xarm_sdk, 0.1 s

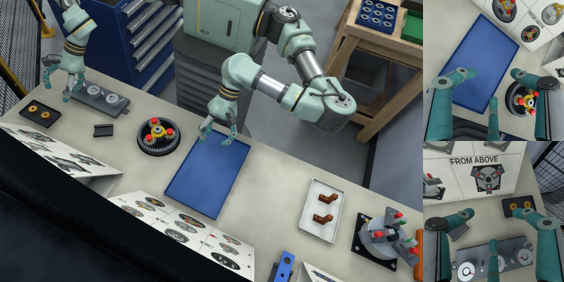R 522 -373 160, 56 -18 -81, -55 -81 -20, 77, tips 0 -47 147, 41 23 146, -40 23 147. L 440 161 156, 49 -3 -87, 79 -41 46, 69, tips 0 43 146, 37 -21 147, -37 -21 147. Base. Camera 886 322 896, -50 -18 -85, -44 89 7
right.set_servo_cartesian([522.1, -373.1, 159.8, -166.2, -33.4, -41.8])
right.set_gripper_position(463)
right.move_thumb(0.0, -46.9, 146.6)
right.move_index(40.5, 23.3, 146.3)
right.move_middle(-40.2, 23.1, 146.6)
left.set_servo_cartesian([440.0, 160.7, 155.8, 152.5, -10.1, 67.6])
left.set_gripper_position(414)
left.move_thumb(0.0, 42.6, 146.5)
left.move_index(36.9, -21.0, 146.6)
left.move_middle(-36.9, -21.4, 146.5)
base.move(0.0, 0.0, 0.0)

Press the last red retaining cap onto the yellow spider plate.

right.set_servo_cartesian([522.2, -373.3, 159.7, -166.2, -33.4, -41.8])
right.set_gripper_position(464)
right.move_index(40.4, 23.3, 146.4)
right.move_middle(-40.4, 23.1, 146.2)
left.set_servo_cartesian([441.5, 184.7, 159.6, 149.7, -11.5, 68.1])
left.set_gripper_position(416)
left.move_index(37.3, -21.2, 146.7)
left.move_middle(-37.4, -21.6, 146.4)
